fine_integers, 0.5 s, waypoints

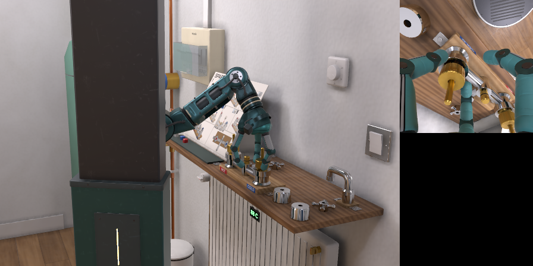R 91 -333 1038, 0 0 -100, 66 75 0, 56, tips 0 -38 153, 31 18 152, -31 18 152. Base. Camera -1249 -333 1458, 96 11 -24, 12 -99 0
9121,-33320,103754,11086,29377,32,5622,0,-3762,15295,3075,1775,15243,-3128,1806,15242,0,0,0

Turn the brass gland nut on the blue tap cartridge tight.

10018,-38859,103932,11147,29371,4,5383,0,-3592,15242,3118,1758,15256,-2908,1629,15142,-16,0,0
